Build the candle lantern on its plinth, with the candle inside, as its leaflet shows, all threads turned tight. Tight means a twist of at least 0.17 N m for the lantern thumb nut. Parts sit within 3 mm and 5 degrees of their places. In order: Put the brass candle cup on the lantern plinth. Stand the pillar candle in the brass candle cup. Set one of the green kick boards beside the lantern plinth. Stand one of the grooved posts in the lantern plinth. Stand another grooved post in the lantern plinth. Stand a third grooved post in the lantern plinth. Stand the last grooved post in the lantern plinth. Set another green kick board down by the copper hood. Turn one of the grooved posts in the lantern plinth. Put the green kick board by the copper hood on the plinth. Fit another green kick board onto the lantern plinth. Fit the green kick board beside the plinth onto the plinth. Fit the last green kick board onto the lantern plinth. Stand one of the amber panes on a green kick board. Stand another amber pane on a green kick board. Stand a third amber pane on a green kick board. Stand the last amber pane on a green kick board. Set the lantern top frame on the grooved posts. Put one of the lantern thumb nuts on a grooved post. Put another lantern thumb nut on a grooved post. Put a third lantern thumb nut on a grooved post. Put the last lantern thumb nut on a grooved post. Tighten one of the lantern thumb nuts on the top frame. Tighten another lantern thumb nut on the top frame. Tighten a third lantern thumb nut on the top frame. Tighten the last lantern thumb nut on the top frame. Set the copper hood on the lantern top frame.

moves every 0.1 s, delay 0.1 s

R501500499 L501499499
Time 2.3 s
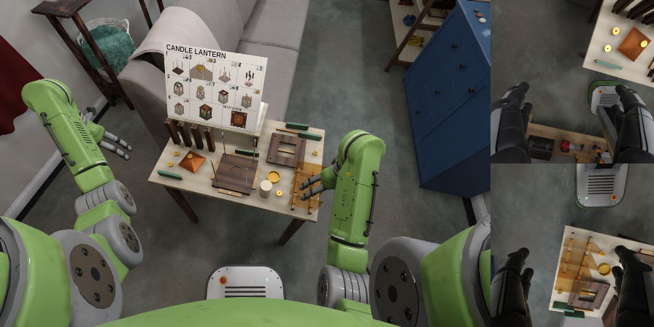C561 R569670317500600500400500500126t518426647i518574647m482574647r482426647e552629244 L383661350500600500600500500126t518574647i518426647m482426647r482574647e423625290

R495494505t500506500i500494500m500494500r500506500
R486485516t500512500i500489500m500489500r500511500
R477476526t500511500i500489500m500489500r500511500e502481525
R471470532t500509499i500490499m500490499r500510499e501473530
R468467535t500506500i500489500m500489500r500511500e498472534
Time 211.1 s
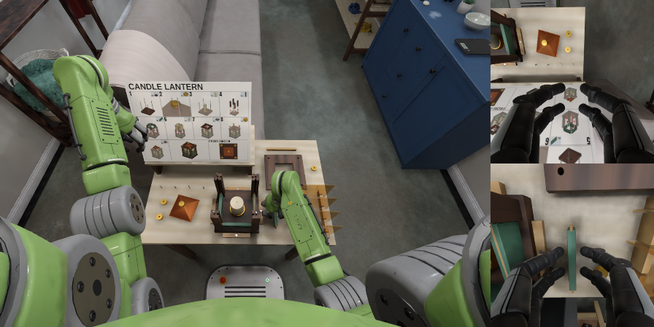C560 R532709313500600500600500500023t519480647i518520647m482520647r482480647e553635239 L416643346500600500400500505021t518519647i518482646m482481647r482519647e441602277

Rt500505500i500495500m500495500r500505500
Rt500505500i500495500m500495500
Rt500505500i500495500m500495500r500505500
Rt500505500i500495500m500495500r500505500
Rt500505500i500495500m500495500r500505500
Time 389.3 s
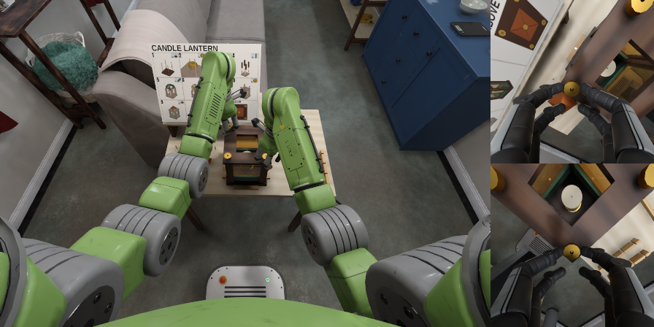C561 R524662344499600500571501570022t519481647i518519647m482518646r482482646e544611270 L485661378500600500554500416022t518518647i518480647m482483646r482517646e468616304

R499499498501511500500 L499499500500510500500t500492497i500515494m500510496
R497499497501521499500t500513495i500484494m500492497r500508497 L499499501500520500500t500490496i500517494m500508497r500492497
R495499496500533500500 L498498503500533500500t500490497m500505499
R494499497500543500500 L498499505500544500500m500504499r500496499
R493499498500551500500 L500499507501552500500
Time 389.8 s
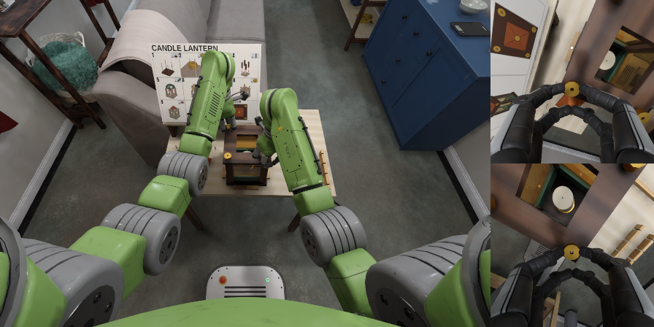C561 R523662343500600500588500547019t519482646i518517646m482506642r482494642e544612270 L484661379500600499529499404019t519517645i518482646m482493642r482506642e467614305

R492499499500556500500 L501499508501556500500
R491499501500558500500 L503499507500558500500
R492499502500559500500 L505499507500559500500
R493499504500559500500 L507499506500559500500
R494499505501559500500 L508499504500559500500
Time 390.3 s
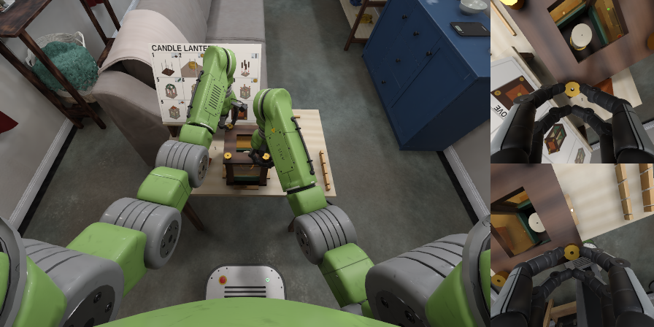C561 R519662343500600500588500453019t519482646i518517646m482506642r482494642e542618272 L485662383500600499436499423019t519517646i518482646m482493642r482506642e468609309

R496499507500559500500 L509499502500559500500
R497499507500559500500 L510499501500559499500
R499499508500559500500e497504512 L510499499501559499500
R501499508500559500500e498500510 L510499497501558500500i500514495e502497499
R503499507500559500500e499499509 L509499495501559500500
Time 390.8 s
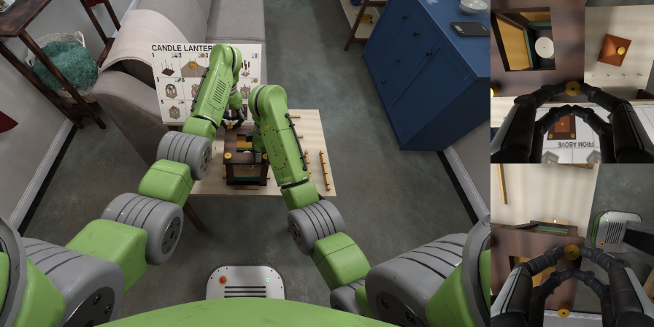C561 R516662347500600500502500400019t519483646i518518646m482506642r482494642e540622277 L490662385500600499402500518019t519518646i518483646m482493642r482506642e471604310

R505499507500559499500 L509499493500559500500
R506499506500559500500 L507499492500559500500t499488495
R508499504501559500500 L506499491500559500500
R509499502500558500500 L504499490500558500500
R509499501500558500500 L503499489500558500500
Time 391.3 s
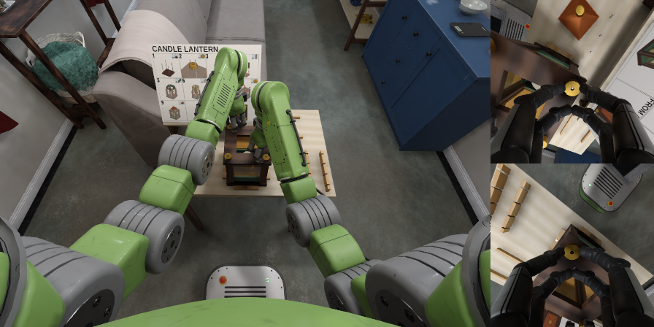C561 R519663351500600500414500449019t519483646i518518646m482506642r482494642e540625280 L493662382500600500467500594019t519517646i518482646m482493642r482506642e472604307

R509499499500559500500 L501499489500559500500t500489496i500516494
R509499497500559500500 L499499489500559500500
R509499495500558500500 L497499490500559500500
R508499494500559500500 L495499491500559500500
R506499492500559500500 L493499492500559500500
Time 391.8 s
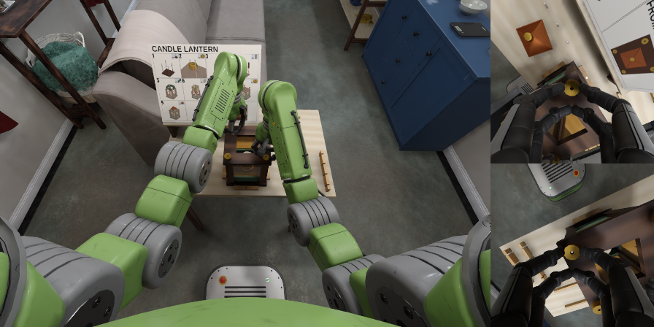C561 R523663350500600500413500549019t519483646i518518646m482506642r482494642e542628280 L492662377500600501565500576019t519516646i518481646m482493642r482506642e471603302

R505499491500559500500 L493499494500559500500
R503499491500559500500 L492500496499559500500
R502499490500559500500 L491499498499559500500e496497502
R500499490500559500500 L491499500500559500500
R498500491500557500500 L492500502500557500500
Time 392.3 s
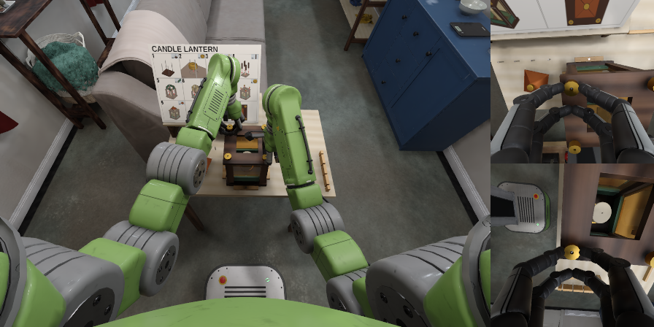C561 R525663347500600500500500600019t519483646i518518646m482506642r482494642e543628277 L488662376500600500598500480019t519516646i518481647m482493642r482506642e468601301

R497499492500548500500 L494500502500548500500t500491496i501518493e498498505
R497499495500536500500 L496499502500536500500e498503505
R498499497500520500500 L498499501500520500500
R500499498 L499499499500508500500
R500499499500501500500
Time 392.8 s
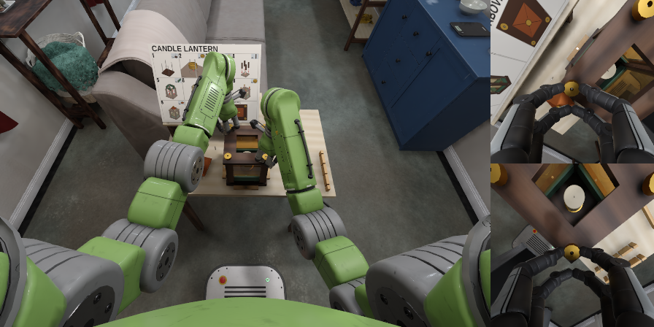C561 R524662344500600500568500574019t519483646i518517646m482506642r482494642e543628274 L485662378500600500559500419019t519516646i518481646m482493642r482506642e467601302

hold
hold
R501499499500498501500t500509497i499487496m500497499r500504499 L500500498500498500500t500493498i501513496m500503499r500497499
R501499500500495501500t500503499i500496499m500499500r500501500 L501499498500494500500t500498500i500505499m500501500r500499500
R502498501500486500500t500499500i500501500m500501500r500499500 L502498497500485500500t500501500i500499500m500499500r500501500
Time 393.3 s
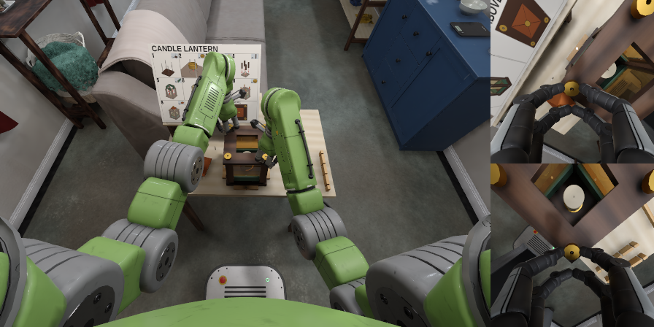C561 R524662344499600500567501574019t519482646i518518646m482506643r482494643e543628274 L485662378500600500560500420019t519517646i518481646m482493642r482506642e467601302

R502497502500475499500t500499500i500501500m500501500r500499500 L503497495500475500500t500501500i500499500m500499500r500501500
R502496504500462500500t500499500i500502500m500502500r500498500 L505496495500460500500t500502500i500498500m500498500r500502500
R502496505500453500500t500498500i500502500m500502500r500497500 L507495495500447500500t500502500i500498500m500497500r500503500
R502497506500449500500t500495500i500504500m500507501r500492501 L509497496500440500500t500504500i500496500m500493501r500507501
R500498507500447500500m500511502r500489502 L510499497500439500500i500497500m500490503r500511503
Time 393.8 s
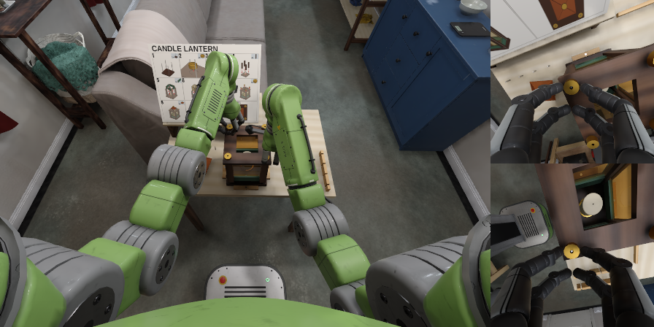C561 R525661346500600499513501599025t519479647i518520647m482509643r482491643e543624275 L488661376500600500596500473026t519520646i518478647m482490643r482509642e468603301

R498499507500447501500t500498500m500512503r500489503 L509499500500439500500t500503500i500499500m500490503r500511503
R497499507500448501500i500501500r500492503 L508499502500440500500m500492502r500509502
R496499506501448500500m500506502r500495502 L508499504500440500500m500495501r500506501
R494499504501447500500 L507499505500440500500m500497501r500504501
R493499502500447500500r500498500 L505499506501439500500m500498501
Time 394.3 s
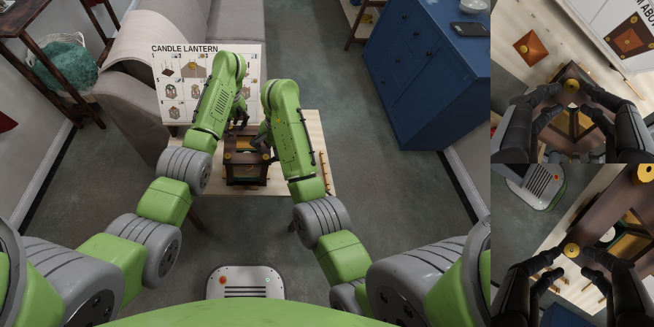C561 R524661350500600500427500568031t519476647i518523647m482522646r482478646e543620278 L492661377500600500569500573031t519523646i518476647m482478646r482522646e470607303

R493499502500448500500 L503499507501439500500
R492499501500448500500 L501499508500439500500
R492500499500448500500 L499499508500440500500
R492500497500447500500 L497499508500439500500
R492499496500447500500 L495499507500439500500
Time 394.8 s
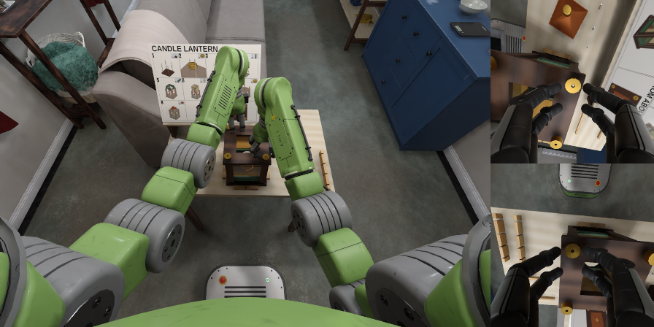C561 R520661351500600499402500481031t519476647i518523647m482523647r482477646e541615279 L493661382499600500468500595031t519523646i518476647m482477647r482523646e472607307

R493499495501448500500 L493499506500439500500
R494499493500448501500 L492499504501439500500
R495499492500448500500 L491498502501440500500
R496499492500447500500e500489494 L490499500500440500500e497502502
R498501491500447500500e501495494 L490500498500440500500e495505502
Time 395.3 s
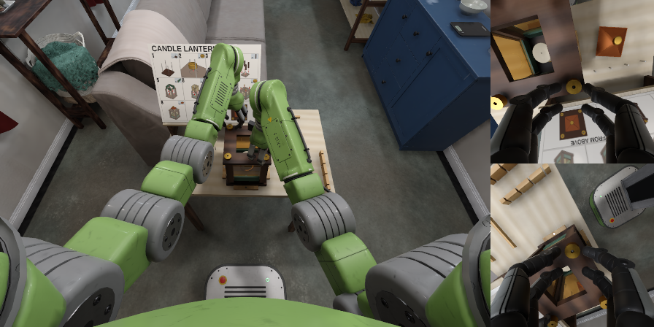C561 R517661349500600500458500409031t519476647i518523647m482523647r482477646e541611276 L490661385500600500401500515031t519523646i518476647m482477647r482523646e471608310

R499502491500449500500e501500494 L491502497500441500500e495507499
R500503492500456500500e501505496 L493504495500451500500e497505500
R501502494500466500500e501504497 L495502496500464500500e497503498
R501502496500480500500e501502499 L497502496500480500500e498503498
Re500501501 Le499501500
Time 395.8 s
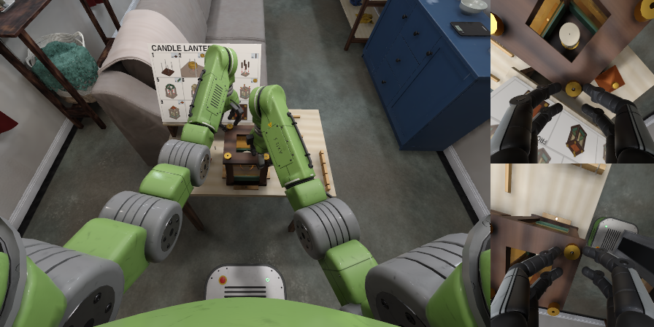C561 R517662345500600500532500405031t519476647i518523647m482523647r482477646e541610273 L486662384500600499423500436031t519523646i518476647m482477647r482523646e469610310

hold
L500499499500500500500
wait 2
Rt500503500i500497500m500497500r500502500 Lt500498501i500504500m500503500r500498501
R500499498500501500500t500509500i500491500m500492500r500508500 L499498498500501500500t500492501i500509500m500509500r500492501
Rt500507500i500494500m500495500r500506500 Lt500494500i500506500m500505500r500494500
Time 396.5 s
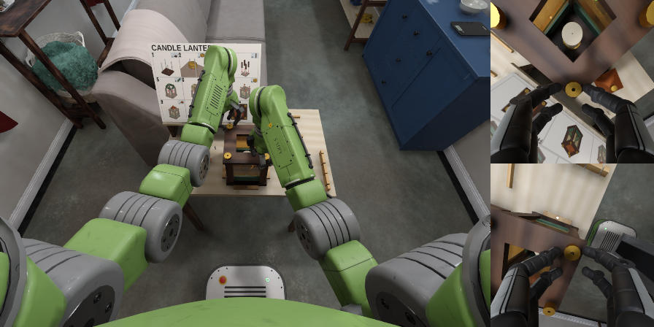C561 R517662345500600500535500406030t519477647i518523647m482523647r482477646e541611273 L486662384500600499425500434030t519523647i518477647m482477647r482523646e469611309

R499499499500501500500t500505498i500493498m500493498r500507498 L499499499500501500500t500495498i500508498m500508498r500492498
R499499499500501500500t500508496i500489495m500490496r500510496 Lt500492496i500512495m500511495r500490495
R500500499500503500500t500511495i500484493m500485494r500514494 L500499499500503500500t500489495i500517493m500515494r500486494
R500499500500510500500r500511496 L501498500500511500500
R499499502500520500500t500512496i500484494m500492497r500507498 L502498500501520500500t500488496i500517494m500507498r500492498
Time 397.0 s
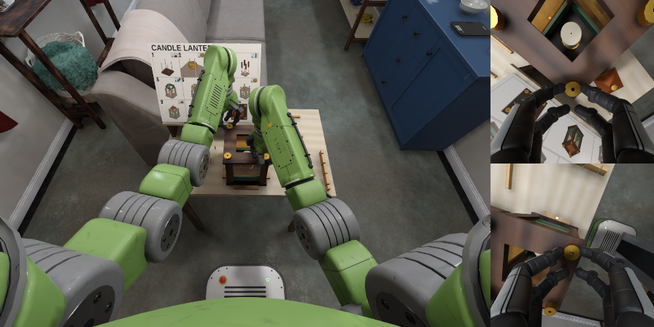C561 R516662345500600500532500405019t519482646i518517646m482509643r482490643e541611273 L486662384500600499423499436019t519518646i518483646m482492643r482509643e468610309

R499499504500533500500 L504498501501533500500
R500498505501542500500 L506498501500543500500m500505498r500495498
R501499505500544500500 L508498500500549500500
R502499505500541500500 L508499499500552500500
R502499504500539500500 L508499497500553500500
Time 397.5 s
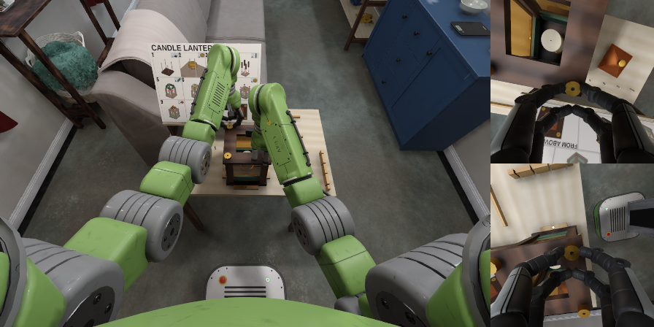C561 R516662348500600500475500403019t519482646i518517646m482506642r482493642e541614275 L488662385500600499400500491019t519518647i518483647m482494643r482506643e470608310

R503499504500538500500 L508498496500553500500
R504499503500538500500 L507498494500553500500
R504499502500539500500 L507499493500553500500
R504499502500539499500 L506499492500553500500
R505499501500539500500 L504498491500553500500
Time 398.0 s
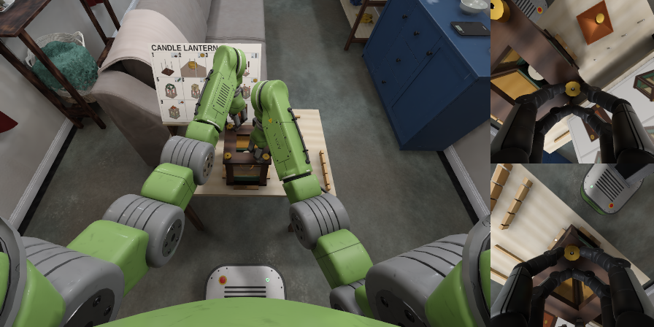C561 R518662350500600500419500442019t519482646i518517646m482506642r482493642e541617278 L492662383499600500435500576019t519518647i518483647m482494643r482507643e472607309

R506499500500538500500 L503498490500553500500
R506499500500538500500 L501499490500554500500
R506499499500538500500 L500499490500553500500
R505498498500536500500 L499498491500550500500
R503499498500523500500 L499498493500532500500
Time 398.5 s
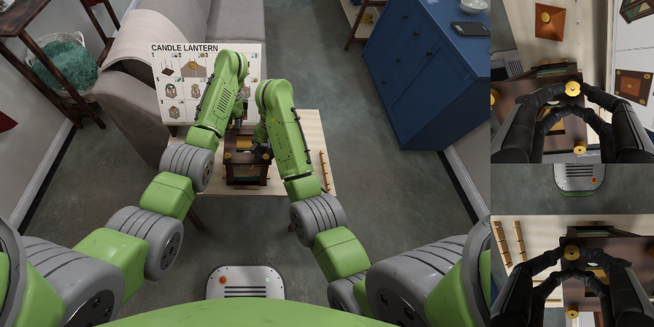C561 R521662351500600500400500507019t519482646i518517646m482506642r482493642e541620279 L493662379500600501524500597019t519518647i518483647m482494643r482507643e472607305

R501499499500509500500 L500498496500513500500
Li501518493
hold
R500499499500502500500t500515494i500480492m500492496r500508496 Lt499491497i501514495m500504499r500496499
R502499498500512500500t500522490i500469485m500482490r500518490e500499501 Lt500497499i500505498m500501499r500499499
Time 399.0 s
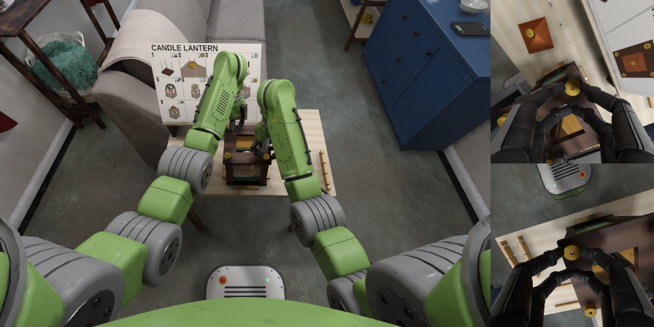C561 R522662351500600500404500528019t518482646i518517646m482506642r482493642e542621279 L492662378500600501551500586019t519518647i518483647m482494643r482507643e471607303

R504498497500523500500t500526487i500466481m500478487r500522487 Lt500501500i500499500m500499500r500501500
R504499497500529500500t500527486i500464480m500477486r500523486e502501500 Lt500501500i500499500m500499500r500501500
R504499496500531500500t500527487i500464481r500522487e502501500 L501499498500499500500t500502500i500498500m500498500r500502500
R504498496500531500500t500526487i500465481m500478487e502499499 L500499499500498500500t500502500i500498500m500497500r500502500
R503499496500530500500e502498498 L500500500500493500500t500505500i500495500m500492501r500508501e501502505
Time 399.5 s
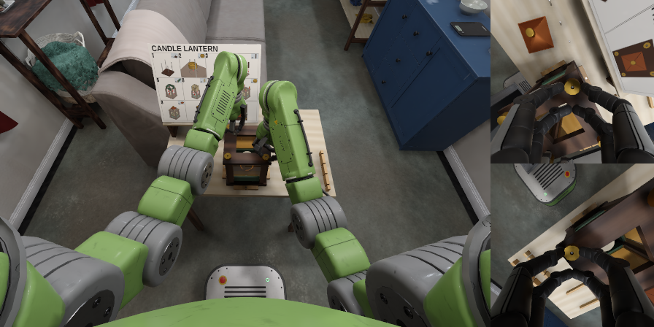C561 R523662350500600499421500561018t518483646i518517646m482505642r482495642e542622279 L493662378500600501551500586023t519520647i518480647m482493643r482508643e471608303

R503499496500530500500e501498497 L500499503500477500500i500496499m500488502r500511502
R502498495500528500500t501525488i499465481m500479488r500521488e501498497 L501498505500462500500t499502500m500489503r500511503
R502499497500518499500 L501497506500460500500i500499500m500492503r500508503
R501499498500507500500 L501498504500467500500m500495502r500505502
Rt501524488i499466482m500480488r500520488 L500500501500480500500
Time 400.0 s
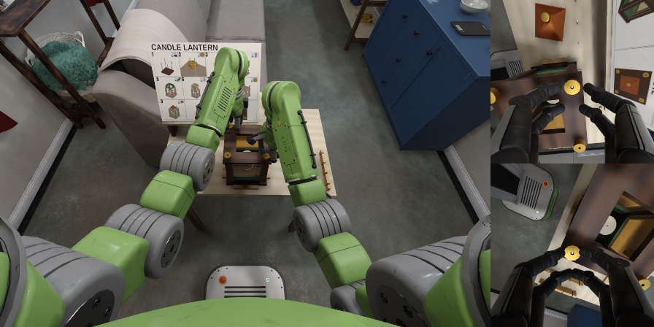C561 R525661349500600500457500590018t518483646i518517646m482505642r482494642e543621277 L493660380500600500510500600032t519524647i518476646m482480646r482520646e472607306

L500501499i500501500m500498500r500502500
hold
hold
hold
R500499498500509500500 L499500499t500493500i500506500m500506500r500494500
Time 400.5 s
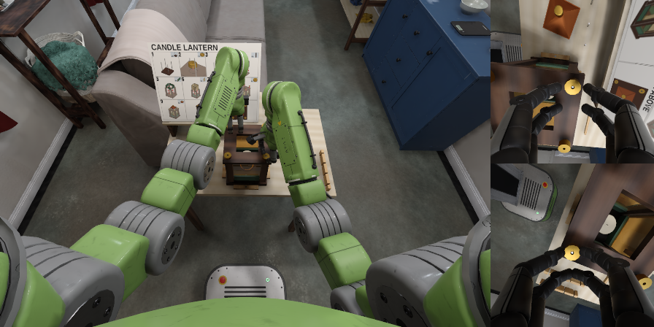C561 R525661349500600500458500591018t518483646i518517646m482505642r482494642e543621277 L493661381500600500492500600031t518524647i518476647m482477647r482523647e472607307

R501499496500518500500 Lt500488500i500512500m500511500r500489500
R501498496500522500500e500499500 Lt500493497i500510497m500509497r500491497
R501499496500521500500e500498499 Lt500486493i500521490m500520491r500479491
R500499497500514500500 Lt500478488i500532482m500528484r500472484
L500498499500502500500t500476489i500533482m500525486r500475486
